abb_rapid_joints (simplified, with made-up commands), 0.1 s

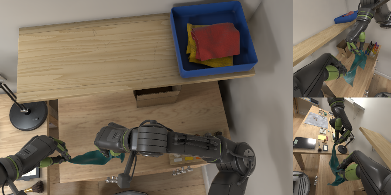R joints 70 40 -46 121 87 -86 25, 385 -66 284, -15 12 -98, 60 80 1, 0, tips 14 38 125, 25 48 125, 7 52 126, -10 43 56, -22 42 51. L joints 120 53 -107 124 103 -41 37, 395 60 300, -15 -32 -93, -77 63 -9, 0, tips 15 -43 126, 24 -51 126, 5 -50 127, -10 -43 56, -22 -42 51. Torso joints 471. Base. Camera 277 -144 1044, 31 -8 -95, -22 -98 1
T_ROB_R: MoveAbsJ [70.3,39.9,-45.7,121.1,87.0,-85.8,25.4], v10, fine, tool0;
T_ROB_R: g_MoveTo 0.0;
T_ROB_R: Set_thumb [13.6,38.1,125.2];
T_ROB_R: Set_index [24.6,48.4,125.1];
T_ROB_R: Set_middle [6.5,51.9,125.9];
T_ROB_R: Set_ring [-10.0,43.0,55.7];
T_ROB_R: Set_little [-21.8,42.1,51.0];
T_ROB_L: MoveAbsJ [120.3,53.3,-106.7,123.8,102.5,-41.1,37.4], v10, fine, tool0;
T_ROB_L: g_MoveTo 0.0;
T_ROB_L: Set_thumb [14.6,-43.0,125.5];
T_ROB_L: Set_index [24.0,-50.5,125.7];
T_ROB_L: Set_middle [5.1,-50.0,126.8];
T_ROB_L: Set_ring [-10.0,-43.1,55.9];
T_ROB_L: Set_little [-21.9,-41.6,50.9];
Set_torso [470.9];
Set_base [0.0,0.0,0.0];

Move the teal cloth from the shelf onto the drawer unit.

T_ROB_R: MoveAbsJ [69.2,40.2,-46.1,121.7,86.2,-85.1,25.3], v80, fine, tool0;
T_ROB_R: Set_thumb [15.9,51.8,120.8];
T_ROB_R: Set_index [22.6,43.2,123.4];
T_ROB_R: Set_middle [6.0,46.4,123.3];
T_ROB_R: Set_ring [-9.9,42.6,55.8];
T_ROB_R: Set_little [-21.5,42.1,51.0];
T_ROB_L: MoveAbsJ [119.4,53.0,-107.0,123.6,102.3,-41.0,36.7], v80, fine, tool0;
T_ROB_L: Set_thumb [16.2,-62.2,119.1];
T_ROB_L: Set_index [21.2,-41.0,121.9];
T_ROB_L: Set_middle [5.0,-39.8,121.3];
T_ROB_L: Set_ring [-10.2,-43.4,55.7];
T_ROB_L: Set_little [-21.5,-41.6,50.9];
